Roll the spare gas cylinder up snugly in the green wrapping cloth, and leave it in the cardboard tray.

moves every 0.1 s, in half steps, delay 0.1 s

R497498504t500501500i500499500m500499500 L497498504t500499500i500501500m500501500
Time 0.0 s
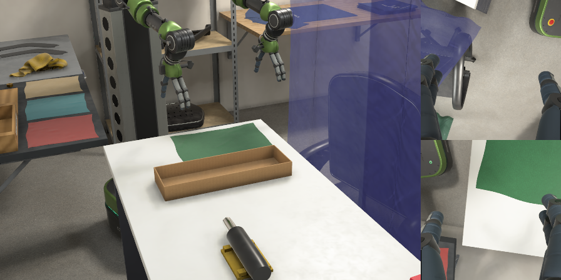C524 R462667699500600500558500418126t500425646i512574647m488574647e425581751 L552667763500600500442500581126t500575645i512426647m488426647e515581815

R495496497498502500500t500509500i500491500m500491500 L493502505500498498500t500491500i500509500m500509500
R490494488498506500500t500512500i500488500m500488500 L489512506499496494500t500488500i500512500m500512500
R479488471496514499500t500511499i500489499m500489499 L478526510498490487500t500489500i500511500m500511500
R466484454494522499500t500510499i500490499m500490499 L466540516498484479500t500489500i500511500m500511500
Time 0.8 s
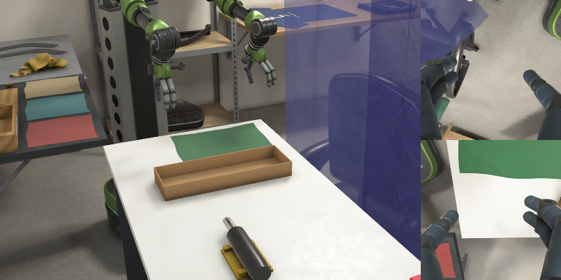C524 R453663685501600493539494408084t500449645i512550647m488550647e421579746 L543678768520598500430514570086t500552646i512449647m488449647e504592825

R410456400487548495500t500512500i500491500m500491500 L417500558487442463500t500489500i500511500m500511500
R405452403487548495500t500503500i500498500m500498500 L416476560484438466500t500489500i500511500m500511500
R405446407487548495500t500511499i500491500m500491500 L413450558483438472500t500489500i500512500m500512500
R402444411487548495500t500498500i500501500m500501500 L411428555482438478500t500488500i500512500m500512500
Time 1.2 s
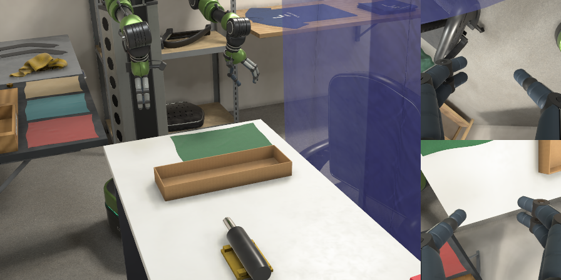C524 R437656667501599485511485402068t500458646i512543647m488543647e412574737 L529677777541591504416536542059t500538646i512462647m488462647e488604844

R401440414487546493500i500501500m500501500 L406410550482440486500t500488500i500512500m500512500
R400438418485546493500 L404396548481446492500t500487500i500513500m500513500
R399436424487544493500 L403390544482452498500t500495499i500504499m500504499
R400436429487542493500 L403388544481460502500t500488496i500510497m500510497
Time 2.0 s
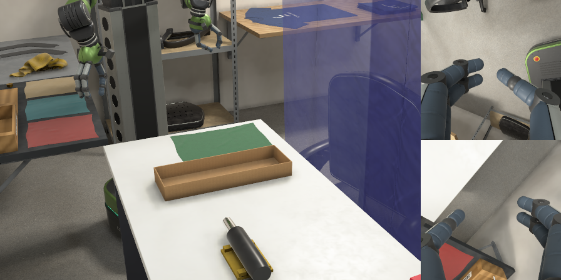C524 R404636640498596471461473412070t500456646i512543647m488543647e393564726 L497644792543590508411543486015t500515643i512483645m488483645e476608872

R476480489 L476470516495494503500t500505502i500497501m500497501
L490486508
R498494502 Li500498501m500498501
hold
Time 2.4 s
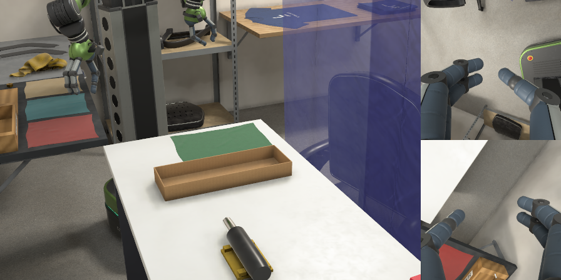C524 R400633637497595469455471415070t500456646i512543647m488543647e390563725 L493639794541591507411542482021t500519645i512481646m488481646e476608875

hold
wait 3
R500494508 L501498506
hold
hold
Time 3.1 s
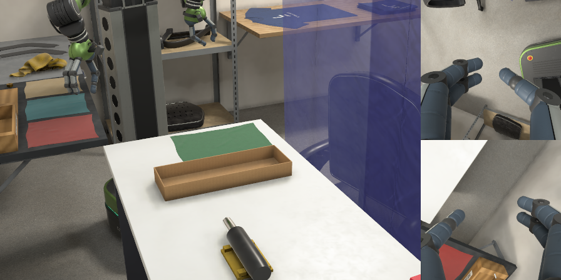C524 R400633637497595469455471415070t500456646i512543647m488543647e390564725 L493639794541591507411541482022t500520645i512481647m488481647e476608875

hold
hold
B501499501
B505496508
B513492521
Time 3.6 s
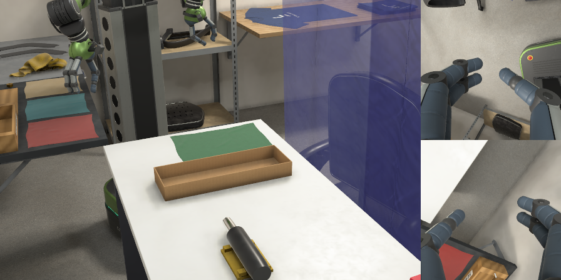C524 R400632637497595469456471415070t500456646i512543647m488543647e390564726 L493639795541591507411541482022t500520645i512481647m488481647e476608875

B522486534
B531481546
B538477556
B544475564
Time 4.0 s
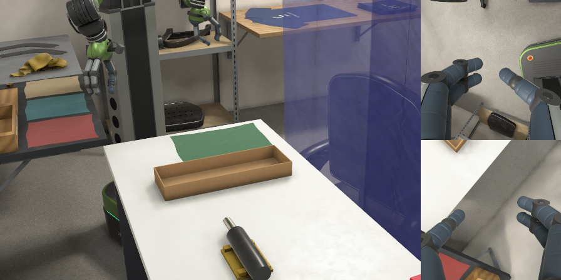C524 R421631627500595469464471412070t500456646i512543647m488543647e403564713 L499639793540591511413541473022t500520645i512481647m488481647e474608870

R502502500500502500500 B548473570
B550471575
R502494509 B551471577
B551471577
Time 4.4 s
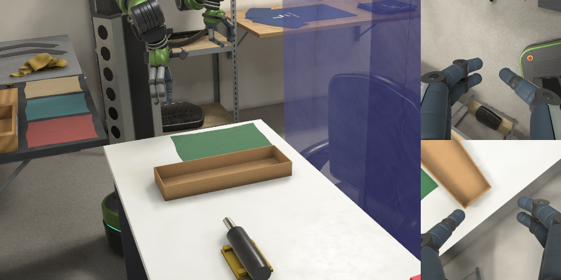C524 R471633608507595470482471406070t500456646i512543647m488543647e435564690 L513639785537591519420542456022t500520645i512481647m488481647e473608858

B549472574
B546474569
B541476561
B535479552
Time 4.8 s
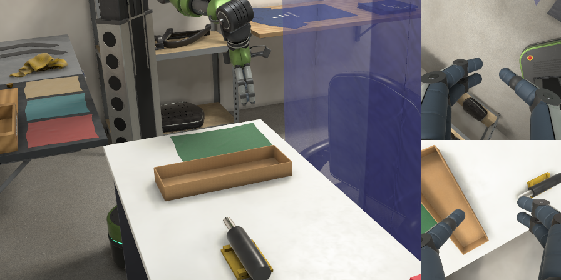C524 R527633601513595472503471404070t500456646i512543647m488543647e474565673 L529639784532591527432541440022t500520645i512481647m488481647e474608846

B527483541
B519488530
B510494517
hold
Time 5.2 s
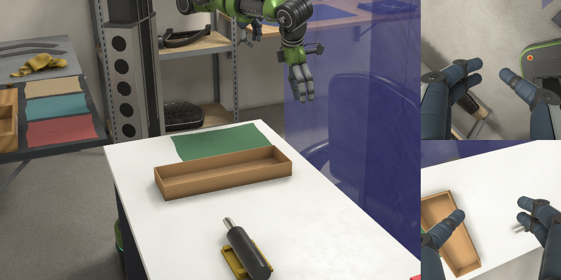C524 R561633602516595474515471405070t500456646i512543647m488543647e498566668 L539639784528591531440541431022t500520645i512481647m488481647e475608839

hold
hold
hold
hold
